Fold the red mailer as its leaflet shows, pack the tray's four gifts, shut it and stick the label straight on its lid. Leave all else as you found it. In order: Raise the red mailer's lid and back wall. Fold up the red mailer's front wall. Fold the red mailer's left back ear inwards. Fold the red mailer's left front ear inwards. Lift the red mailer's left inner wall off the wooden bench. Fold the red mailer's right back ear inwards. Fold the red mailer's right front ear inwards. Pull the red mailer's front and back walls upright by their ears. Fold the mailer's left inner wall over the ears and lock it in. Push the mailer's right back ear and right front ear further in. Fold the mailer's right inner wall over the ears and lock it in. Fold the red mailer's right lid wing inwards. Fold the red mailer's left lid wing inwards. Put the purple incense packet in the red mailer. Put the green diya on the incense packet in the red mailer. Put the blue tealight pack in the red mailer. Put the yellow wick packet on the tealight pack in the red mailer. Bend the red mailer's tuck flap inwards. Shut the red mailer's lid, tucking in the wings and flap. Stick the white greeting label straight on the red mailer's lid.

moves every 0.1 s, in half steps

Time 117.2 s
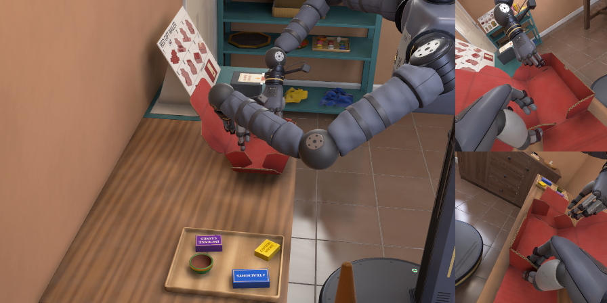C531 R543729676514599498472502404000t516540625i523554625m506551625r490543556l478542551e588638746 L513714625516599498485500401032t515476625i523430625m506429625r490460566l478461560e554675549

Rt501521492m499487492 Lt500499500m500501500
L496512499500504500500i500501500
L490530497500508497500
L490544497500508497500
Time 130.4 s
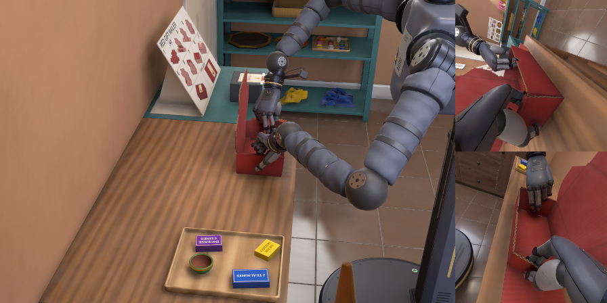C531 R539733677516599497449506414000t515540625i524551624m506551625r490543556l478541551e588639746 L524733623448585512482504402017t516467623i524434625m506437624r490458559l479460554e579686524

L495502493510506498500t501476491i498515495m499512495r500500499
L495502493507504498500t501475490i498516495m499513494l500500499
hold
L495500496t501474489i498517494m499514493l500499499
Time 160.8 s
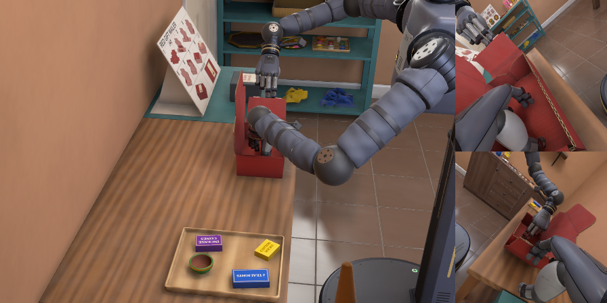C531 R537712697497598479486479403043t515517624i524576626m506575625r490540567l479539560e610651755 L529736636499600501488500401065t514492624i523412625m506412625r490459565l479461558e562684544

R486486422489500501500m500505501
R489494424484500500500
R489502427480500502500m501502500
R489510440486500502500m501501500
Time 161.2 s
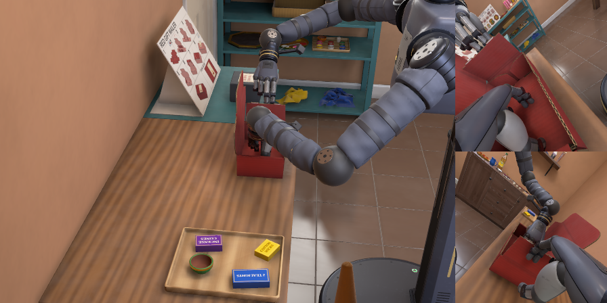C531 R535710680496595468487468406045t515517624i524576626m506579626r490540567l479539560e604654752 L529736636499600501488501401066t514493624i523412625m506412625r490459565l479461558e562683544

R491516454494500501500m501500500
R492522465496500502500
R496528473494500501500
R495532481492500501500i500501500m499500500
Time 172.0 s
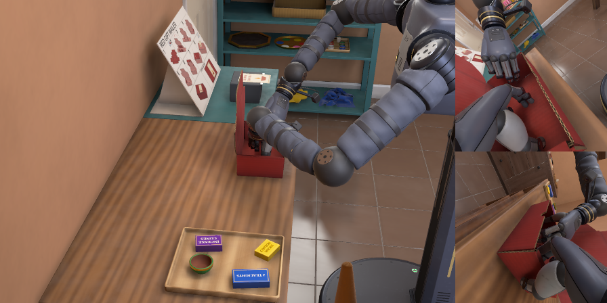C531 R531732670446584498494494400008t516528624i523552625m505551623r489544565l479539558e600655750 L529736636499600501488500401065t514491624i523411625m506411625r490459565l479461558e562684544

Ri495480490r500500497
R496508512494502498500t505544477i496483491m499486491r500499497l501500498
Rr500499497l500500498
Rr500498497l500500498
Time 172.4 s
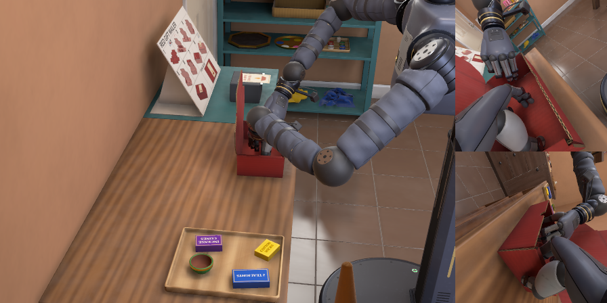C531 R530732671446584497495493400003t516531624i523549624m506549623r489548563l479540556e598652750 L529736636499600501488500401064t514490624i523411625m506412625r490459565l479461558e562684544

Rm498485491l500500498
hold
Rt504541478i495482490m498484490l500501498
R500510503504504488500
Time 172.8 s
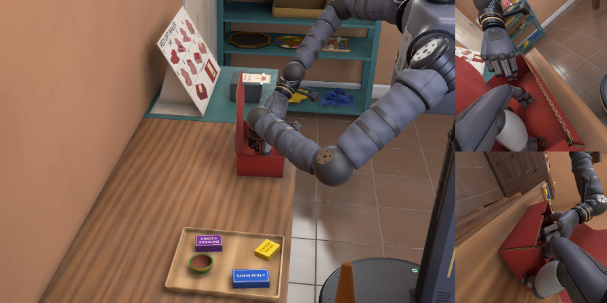C531 R530732671446584496494491401003t516532623i523550624m506550624r489547561l479540553e598652750 L529736636499600501488500401064t514491624i523412625m506412625r490459565l479461558e562684544

R502512501513510472500
R499514502514512463500r500499499l500501499
R497516503510508459500
R499518504505504458500
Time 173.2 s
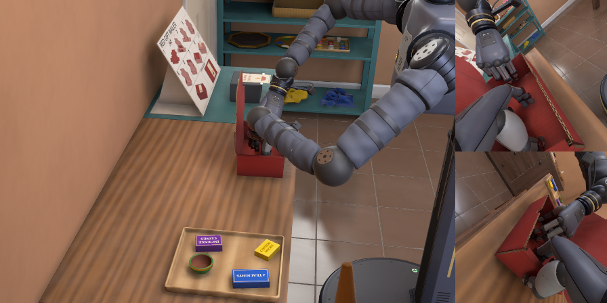C531 R530733671466594505488501401003t514532624i524550624m506550622r489546559l479541552e592650746 L529736636499600501488500401064t514490624i524412625m506412625r490459565l479461558e562684544

R498520506504502457500m499485492r501499499l500501499
R498524506501502457500
R498526506497500456500t507542477m499485491r500499499
R499526507496500463500r500498499
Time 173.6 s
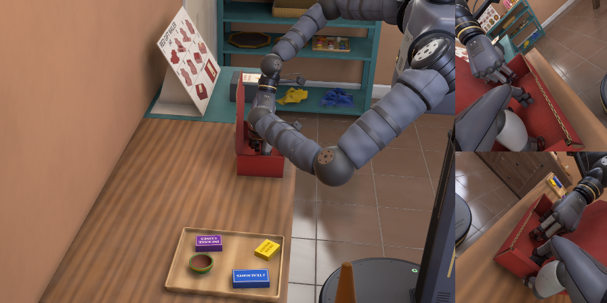C531 R530733671491599507488506401003t513531624i524549624m505549622r490544556l478542551e585650741 L530736636499600501488500401063t513490624i523411625m506412625r490459565l479461558e562684544

hold
R502526510496502486500
R502526510
Rt508543478i495485491m499487493
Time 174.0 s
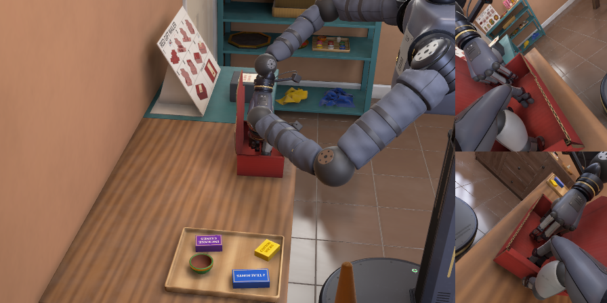C531 R530733670496600508489507401003t513530624i523548624m505548621r490544554l478542550e584650740 L530736636499600501488500401063t513490624i523411625m506412625r490459565l479461558e562684544

R505520509t503522493i497493496m500494497r500500501
R508510509t500499500i500501500m499500500
R508504509t500498500i501501500m500501500
R507498508t500497500i501502500m500502500
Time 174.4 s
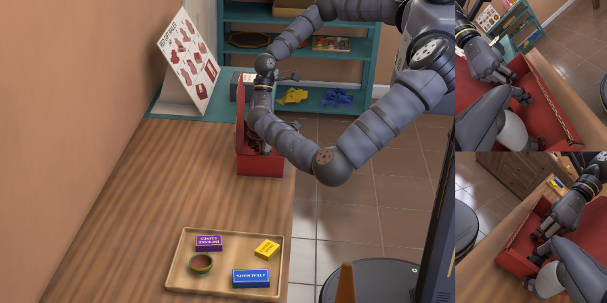C531 R531732671499600507489507401008t512528624i524551624m506550622r490544555l478542551e584650740 L529736636499600500488500401064t515490624i523411625m506412625r490459565l479461558e562684544

R507488508t501497500i500503500m500503500
R506478505t501494500i502513501m500510501r500499502l500499502
R504454501t502497500i501516500m500514501r500497506l500499503
R504428498t501500500i499514500m500515501r499498504l501498506
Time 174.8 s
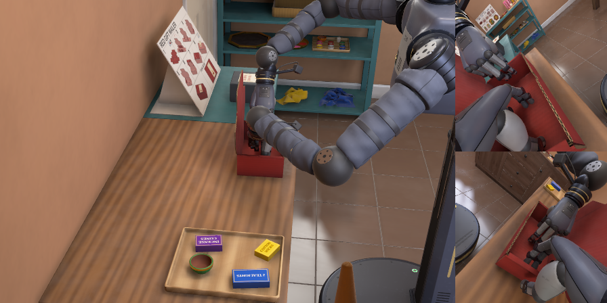C531 R533724672500600506488506401026t514523624i525565625m506563624r491542559l478541553e586647742 L529736636499600501488500401064t515491624i523412625m506412625r490459565l479461558e562684544

R503436500498518499500t501502500i499505500m500508501r499498506l500499504e515462520
R500470500500546500500t501502500m500501501r500500504e518466519
R497494500500564500500l500500502e516472515
R496498499497566500500r500500502e517490514
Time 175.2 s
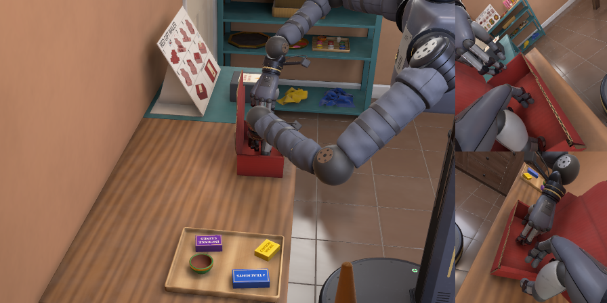C531 R533718672502600505454505411027t515526624i524567625m506567625r490541564l478540557e590640747 L529736636499600501488500401064t515491624i523412625m506412625r490459565l479461558e562683544

R496498499497566500500r500500502e526522516
R497498500499568502500l500500501e527542511
R494496501499568502500r500499501
R494496501499570502500
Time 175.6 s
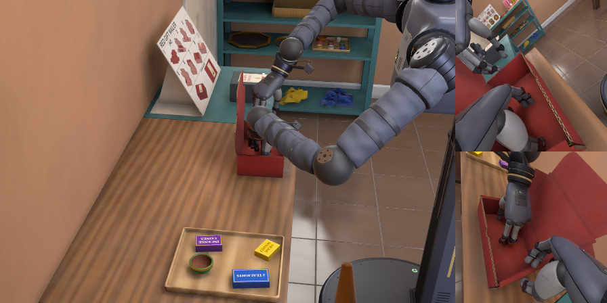C531 R533717672503600502417504444026t515526624i524567625m506567625r490540566l478540558e594646749 L529736636499600501488500401064t515491624i523412625m506412625r490459565l479461558e562683544

R493498499499570502500l501500501
R493498499499570502500l501499501
R494498501499568502500e479526478
R494498501499568502500
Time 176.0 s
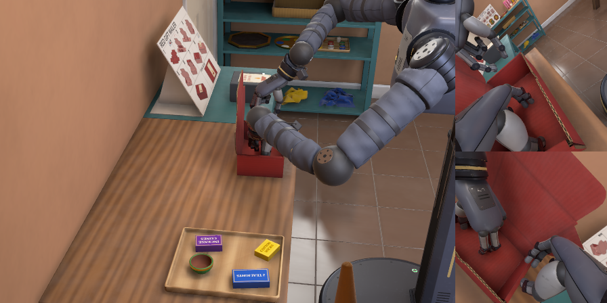C531 R533716672502600500400502494026t515526624i524567625m506567625r490540566l479539559e593653746 L529736636499600501488500401064t515491624i523412625m506412625r490459565l479461558e562683544

R496506499500554500500
R497520497500526500500
R496528499
R497528500
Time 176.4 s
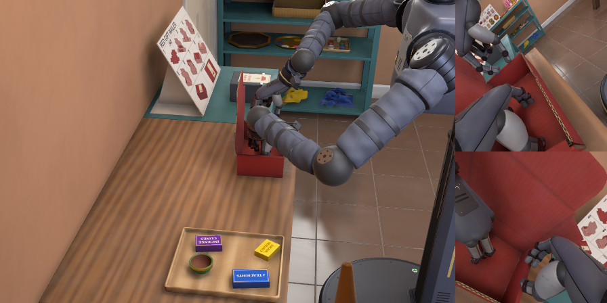C531 R532719672501600499401501512027t515525624i524567625m506567625r490540566l479539559e590657742 L529736636499600500488500401064t515491624i523412625m506412625r490459565l479461558e562684544

R497524500
R499532502t501502501
R500536503t501505500i499499500m500499500
Rt502514497i499495499m500495499r500501498l500500498
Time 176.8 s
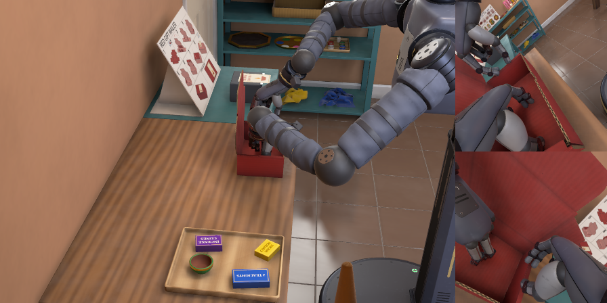C531 R532719671501600499401501512026t514525624i524567625m506566624r490540566l479539559e590658742 L530736636499600501488500401064t513490624i523411625m506412625r490459565l479461558e562684544

Rt503521494i498491498m500491497r500500497
Rt503519495m500492498r500500497l501500497
R494524508t503516496i500496499m500497499r500500497
R489506507t502496502i501508502m501508503r500500502l500500502
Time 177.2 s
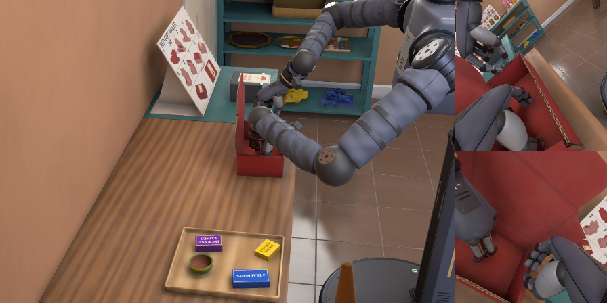C531 R533720671502600499401502512006t515537621i523559623m506558622r490540562l479539556e590658742 L530736636499600501488501401064t513490624i523412625m506412625r490459565l479461558e562684544

R491488505502500501500t501490504r500500502e497486503
R495474503t500485504m501510504
R498474499t500495501m500504501r500500502
Rt500500499m500501500l500500501
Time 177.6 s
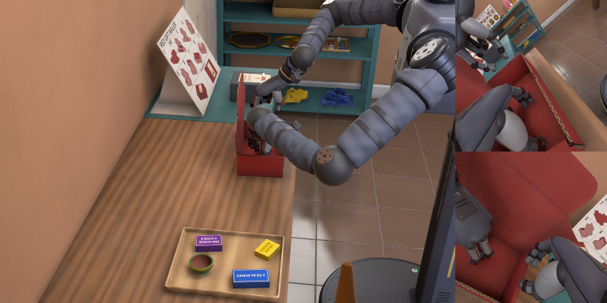C531 R533715672501600500401501512028t515524625i523567625m507568625r490540565l479539559e589656742 L529736636499600501488500401065t514491624i523411625m506412625r490459565l479461558e562684544

hold
Rt500501500
hold
R497500503499484502500
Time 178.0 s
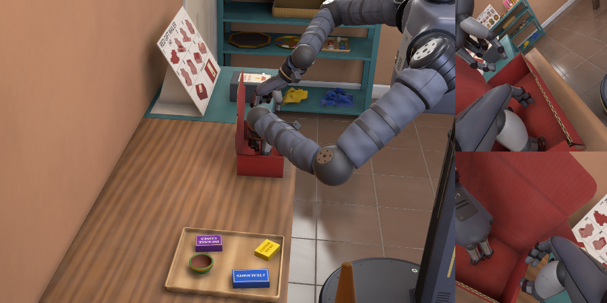C531 R532715672501600500401501510027t515526624i523567625m507568625r490540566l478539560e589655742 L529736636499600501488500401065t515491624i524411625m506412625r490459565l479461558e562683544

R499498507497456503500
R500498513497438503500
R502498514496432505500
R502498514495432503500e536460532
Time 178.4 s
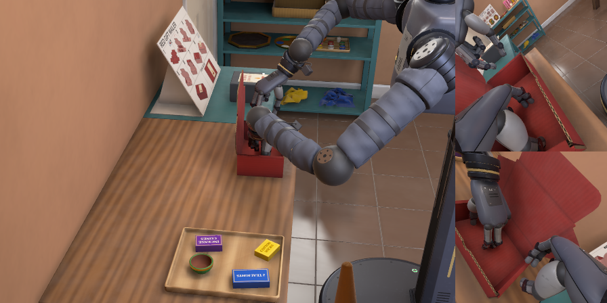C531 R533715674499600498406498465027t515526625i523567625m507568625r490540566l478539560e598650750 L529736636499600501488500401065t515491624i523411625m506412625r490459565l479461558e562683544

R500498513495432503500e522454523
R498498512496436505500e507450513
R498498512496444505500
R498498512497450503500
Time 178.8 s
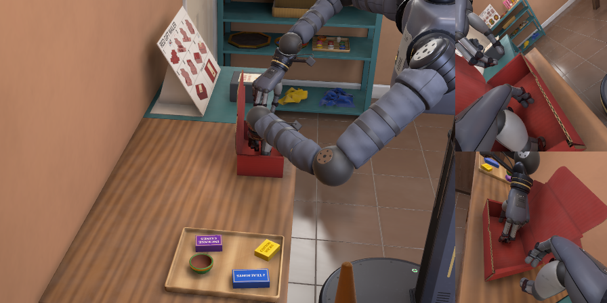C531 R534714677497600494432494427027t515526625i523567625m507568625r490540566l478539560e600640753 L529736636499600501488500401065t515491624i523411625m506412625r490459565l479461558e562684544

R498500509497452503500
R498500509497450503500e501518498
R500500510496448502500e507542498
R500500516489448504500
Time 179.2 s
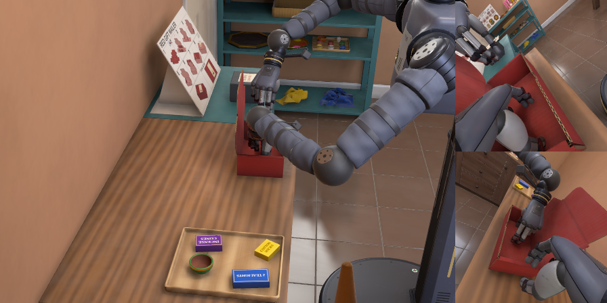C531 R534714679498600490464490407027t515526625i523567625m507568625r490540566l478539560e600643753 L529736636499600501488500401065t515491624i523411625m506412625r490459565l479461558e562683544

R499498520480452509500
R496500533460470511500
R491502547443490513500
R469504557439506515500
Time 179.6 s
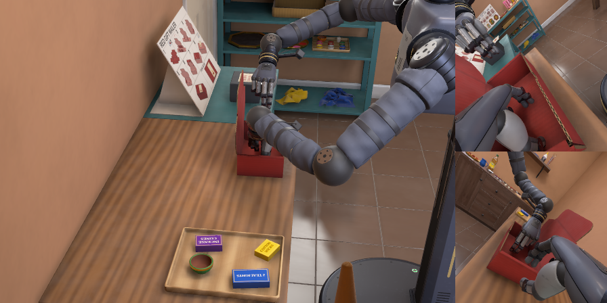C531 R532713687492590458482457411027t515526625i523567625m507568625r490540566l478539560e606654753 L529736636499600500488500401064t515491624i523411625m506412625r490459565l479461558e562683544

R444504560445516514500e514578476
R422506555454520512500e490586456
R411510541464520510500e465580441
R423508494479514504500e456564439
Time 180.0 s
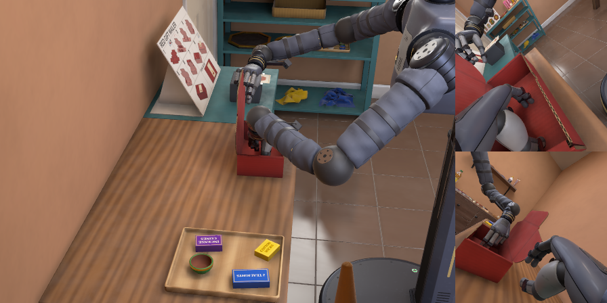C531 R516713696476571434477430433027t515526625i523567625m507568625r490540566l478539560e604671745 L529736636499600501488500401065t515491624i523412625m506412625r490459565l479461558e562684544

R444506452e464548446
R478502454e491532470
R510502478
R529502493
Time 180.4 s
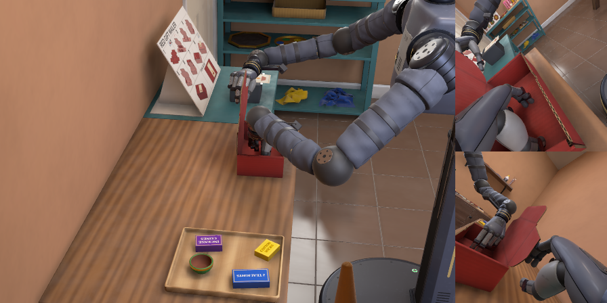C531 R513713689476571434476429434027t515526625i523567625m507568625r490540566l478539560e602678738 L529736636499600500488500401064t515491624i523411625m506412625r490459565l479461558e562683544

R536502493
R535500485i501500500e541514510
R534500476
R531502468i501501501
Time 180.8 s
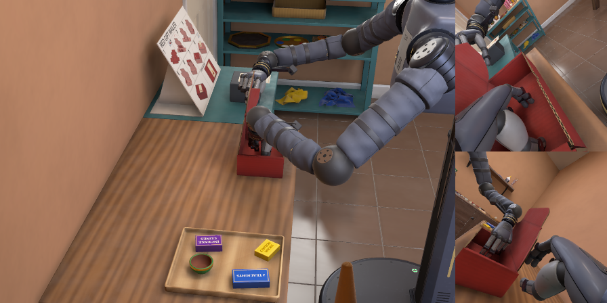C531 R521713686476571434475429434025t515526625i523565625m507568625r490540566l478539560e611680741 L529736636500600501488500401066t515492624i524412625m506412625r490459565l479461558e562683544

R523502462i501503501
R515502459
R508502458i501505501
R498502458i501506501
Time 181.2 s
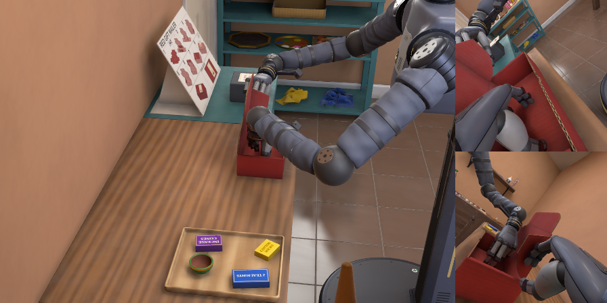C531 R525713678476571434475429434025t515526625i524565625m507567625r490540566l478539560e614682741 L529736636500600501488501401068t515495624i524412625m506412625r490459565l479461558e563683544

R493502461i501507502
R495504471i501505501m500502501
R498504486i500501500m500505502
R502504514i500498500
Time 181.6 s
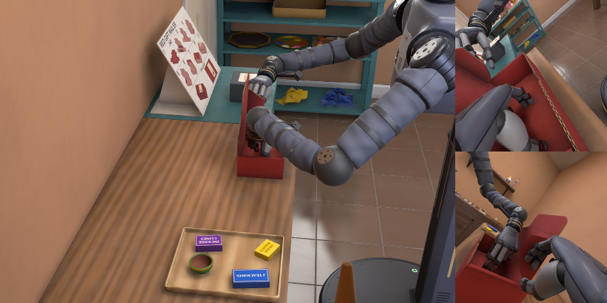C531 R524713675476570433476429434026t515526625i524570626m506564624r490540566l478539560e614683740 L529736636500600501488501401069t516496624i523413625m506413625r490459565l479461558e563683544

R503504541i499497500m500507503e506488515
R500502557i499498500e505484517
R502502561i500499499m501500500e507486513
R521502548m500498499e522488518
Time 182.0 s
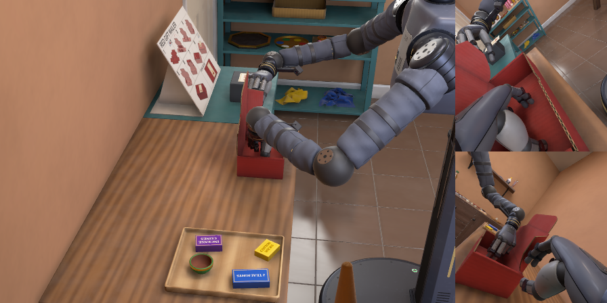C531 R526713687476571434476429434027t515526625i524567625m507569626r490540566l478539560e615680743 L529736636500600501488501401069t516496624i523413625m506412625r490459565l479461558e563684544

R537502530
R526500516
hold
R497502500
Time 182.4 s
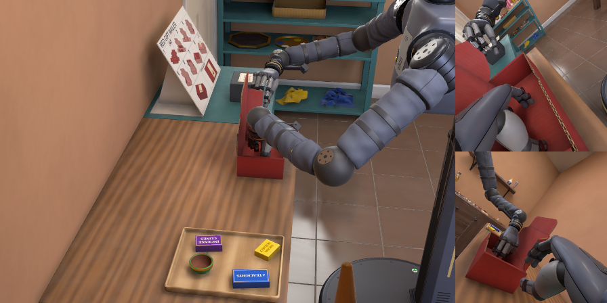C531 R531713690476571434476429434026t515526625i524567625m506568626r490540566l478539560e621679746 L529736636500600501488501401069t516496624i523413625m506412625r490459565l479461558e563684544

hold
R500502497503500500500t500496500i500505501m500504500 Lt499487500i501509500m500506500
R510498490519500505500t500488500i500513501m500512500 Lt500472498i500516499m500513499r500500499l500500499
R522496482537498512500t500480500i500520500m500520500 Lt502456492i499524497m500521497r500500497l500500498
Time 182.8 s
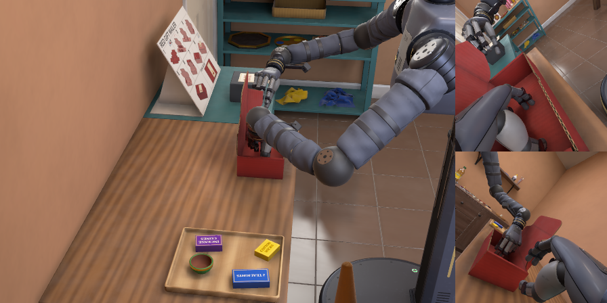C531 R533713688474576441478436427042t515518625i524576626m506576626r490540566l478539560e622677747 L529736636500600500488500401055t515491624i523421625m506421624r490459564l478461558e563684544

R529496477544498512500t500483500i500517500m500517500 Lt504446484i498527495m500522494
R529496477545498511500i500510499 Lt504453483i499520495m499517495r500500497l501499498
R528496479545498511500 Lt503474488i499517496m499514496r500500497l501499498
R529496477546498514500 Lt501492498m500509499l501499498
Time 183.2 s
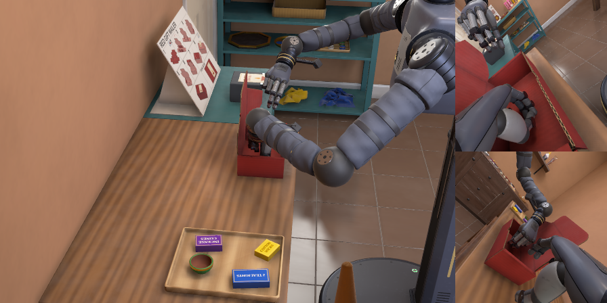C531 R539712684467590470484463408069t515505625i524589625m506589626r490540566l478539560e626667754 L529737636500600502488502401000t518447614i522442621m505443619r490459560l479460555e563684544

R530496475546498514500 Lt497526511i501491505m501491507r500500502l500500502
R529496474544498512500 Li502489505
R517500483528500507500 Li502487505
R502502494509500502500 Lt499515503i502486504m500493502r500500502l500500502
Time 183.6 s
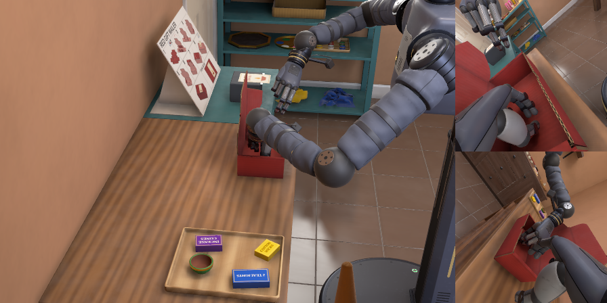C531 R544712680460592493486487402070t515504625i524589625m506589626r490540566l478539560e625660757 L529736636500600502488502401012t516465622i523439624m506436625r490459563l479460557e563684544

R496502502500500500500 L499502502500500500500t499514503i502485503m500494502r500500502
Lt499514502i502485502m500495501
Lt499510502i502489501m500499500r500500502l500501501
L500506497m500501499
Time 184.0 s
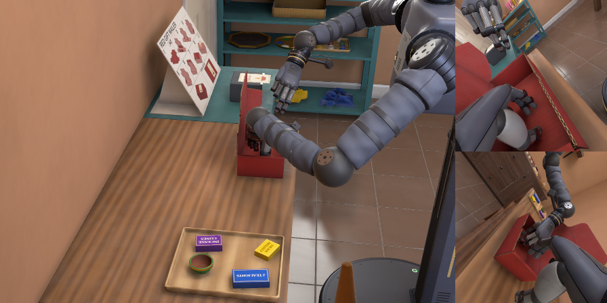C531 R544712681460591493486486402070t515504625i524589625m506589626r490540566l478539560e625660757 L529736637500600503488503401032t515474624i525424627m506431626r490459565l478461559e563684544

R501500498 Li500500501
Li499507499m500501500l501500501
R503502487507500501500 L499514494498500499500i498509499
R509502469517498504500 L501526493496500499500i499507498m500501500
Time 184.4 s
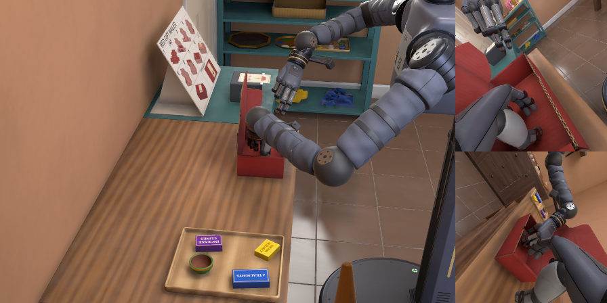C531 R545712679460591497486490401070t515504625i524589625m506589626r490540566l478539560e624661757 L529736637500600502488502401028t516474625i524431626m506432625r490459566l479461560e563684544

R503502446516498505500 L502506491
R489506424509500502500 L503466490
R483508425 L501424496501500498500
R488506439 L504404498t501497499
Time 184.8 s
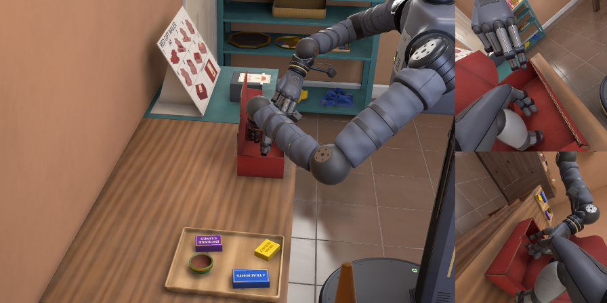C531 R542713664459591502487496401070t515504625i524589625m506589626r490540566l478539560e614669750 L529725635500600500488500401032t514480625i524433625m506433625r490459566l479461560e561681542

R493504451 L505420478t501494499
R494504454499500502500 L499446448
R480518464498500499500 L492470421
R465538477499500494500 L486480409
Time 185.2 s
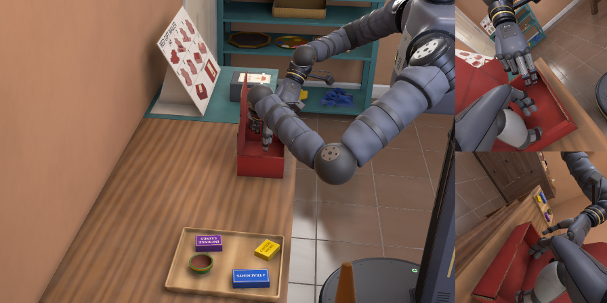C531 R539716656459591501487496401070t515504625i524589625m506589626r490540566l478539560e608676743 L529714623500600501488501401027t515474624i524433625m506433625r490459566l479461560e561675533

R462552490501500493500 L489488422508498499500
R467558496499500494500 L492496450524494499500
R477562500 L495502465534492499500
R486566499 L494502467536490500500
